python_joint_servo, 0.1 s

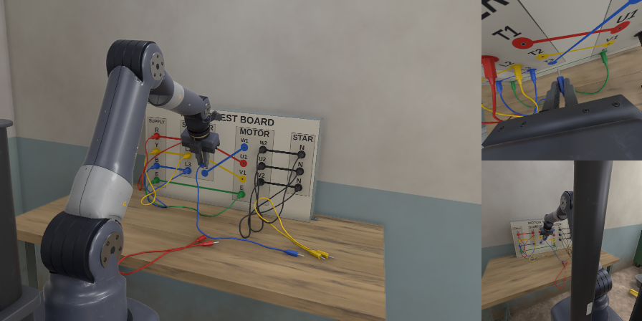R joints -2 35 70 6 45 1, 672 42 175, 50 9 -86, 0 -99 -10, 12. Torso joints 392. Base. Camera -459 -458 503, 92 30 -25, 32 -94 5
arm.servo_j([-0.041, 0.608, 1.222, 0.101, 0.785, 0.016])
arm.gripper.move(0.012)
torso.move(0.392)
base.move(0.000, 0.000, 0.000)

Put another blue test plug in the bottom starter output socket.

arm.servo_j([-0.063, 0.649, 1.232, 0.090, 0.734, 0.040])
arm.gripper.move(0.000)
